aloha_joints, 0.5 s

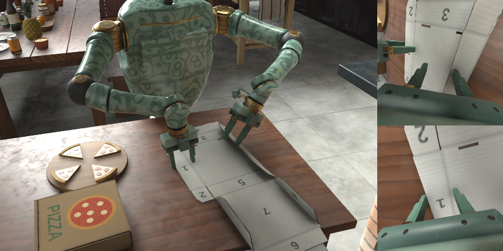R joints 88 34 -92 95 107 -92 91, 515 -133 15, 0 9 -100, 2 100 9, 58. L joints 92 35 -97 95 118 -59 67, 520 51 58, -1 -55 -83, 2 83 -55, 57. Torso joints 243. Base. Camera 1359 -467 718, -78 33 -53, 41 91 -3
[1.614, 0.612, -1.687, 1.654, 2.056, -1.038, 1.161, 0.52, 1.528, 0.590, -1.600, 1.663, 1.866, -1.609, 1.582, 0.53, 0.243, 0.000, 0.000, 0.000]

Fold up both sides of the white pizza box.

[1.581, 0.592, -1.684, 1.629, 2.049, -1.014, 1.135, 0.52, 1.519, 0.583, -1.593, 1.652, 1.869, -1.595, 1.568, 0.51, 0.242, 0.000, 0.000, -0.001]
